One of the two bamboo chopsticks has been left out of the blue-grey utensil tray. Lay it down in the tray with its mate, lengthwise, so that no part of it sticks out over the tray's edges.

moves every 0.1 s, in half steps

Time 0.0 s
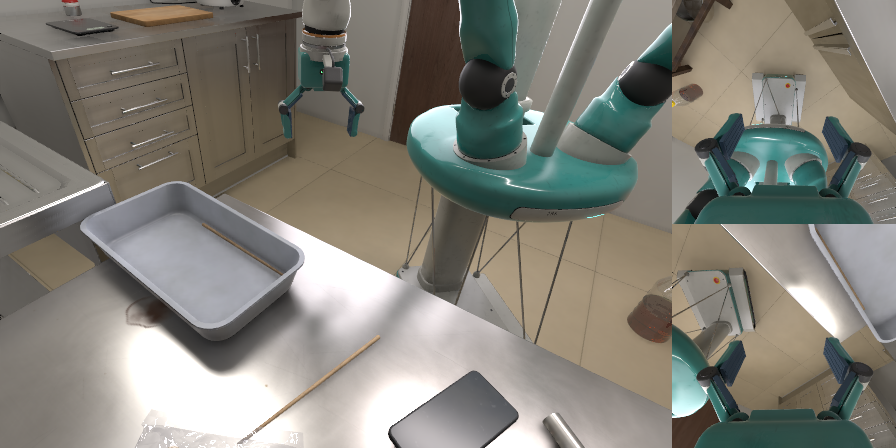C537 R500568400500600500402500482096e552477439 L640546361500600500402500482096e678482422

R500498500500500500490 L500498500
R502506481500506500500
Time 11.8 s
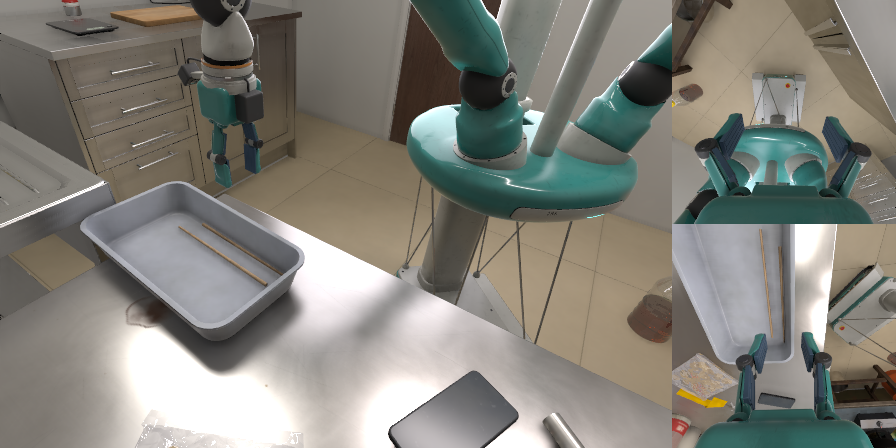C537 R470574379500600500561500579045e527498419 L640546361500600500402500482096e678482422

hold
R500498502
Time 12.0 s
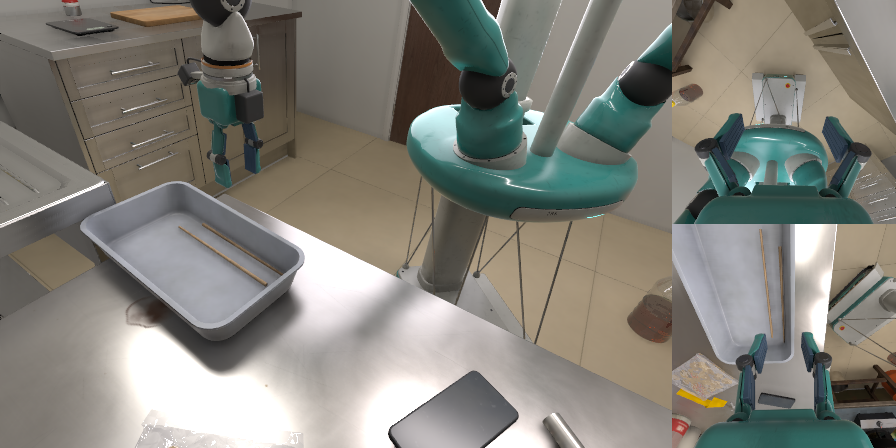C537 R470574379500600500561500579045e527498419 L640546361500600500402500482096e678482422

hold
hold
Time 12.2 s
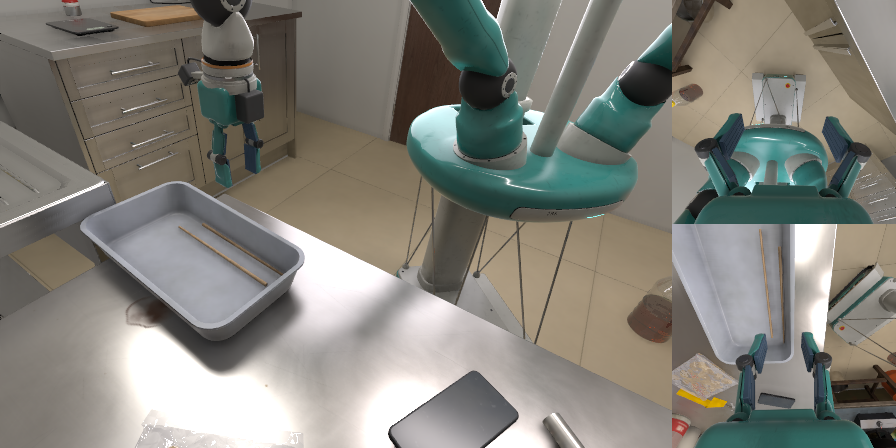C537 R470574379500600500561500579045e527498419 L640546361500600500402500482096e678482422

hold
hold
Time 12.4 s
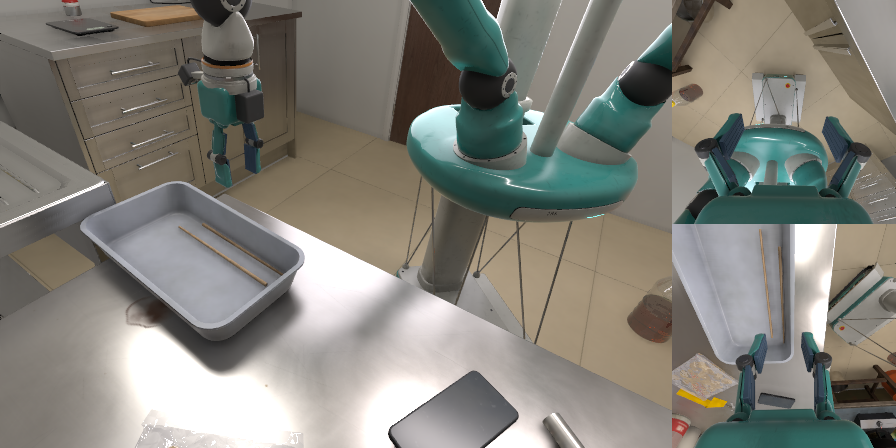C537 R470574379500600500561500579045e527498419 L640546361500600500402500482096e678482422

done
